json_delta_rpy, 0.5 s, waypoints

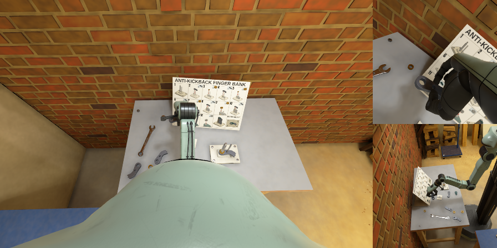R 590 73 975, -2 6 -100, 99 15 -1, 7, tips 23 36 129, 26 71 131, 8 54 76, -13 52 67. Base. Camera 99 4 1709, 53 3 -85, 5 -100 0

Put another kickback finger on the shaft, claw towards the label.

{"arm": {"position": {"x": -80.3, "y": -168.1, "z": 49.0}, "rotation": {"roll": -0.2, "pitch": -0.4, "yaw": -4.6}, "grip": 0.00, "thumb": {"thumb_x": 0.7, "thumb_y": 12.9, "thumb_z": -6.6}, "index": {"index_x": 1.1, "index_y": -15.8, "index_z": -9.1}, "middle": {"middle_x": 0.0, "middle_y": 0.0, "middle_z": -0.1}, "ring": {"ring_x": 0.0, "ring_y": 0.1, "ring_z": 0.0}}}
